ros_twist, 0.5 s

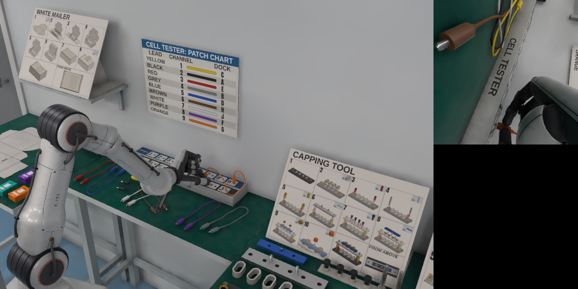R 702 -245 64, 59 -70 -40, 77 64 1, 0, tips 24 53 154, 27 79 157, 9 64 89, -15 61 79, -31 60 72. Base. Camera -620 -691 983, 83 26 -49, 29 -96 -1

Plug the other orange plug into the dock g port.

twist: {linear: {x: -0.007, y: 0.004, z: -0.017}, angular: {x: 0.02, y: -0.02, z: -0.01}}
gripper: {position: 0.000}
thumb: {thumb_x: 0.000, thumb_y: 0.000, thumb_z: 0.000}
index: {index_x: 0.000, index_y: 0.000, index_z: 0.000}
middle: {middle_x: 0.000, middle_y: 0.000, middle_z: 0.000}
ring: {ring_x: 0.000, ring_y: 0.000, ring_z: 0.000}
little: {little_x: 0.000, little_y: 0.000, little_z: 0.000}
cmd_vel: {linear: {x: 0.000, y: 0.000}, angular: {z: 0.000}}
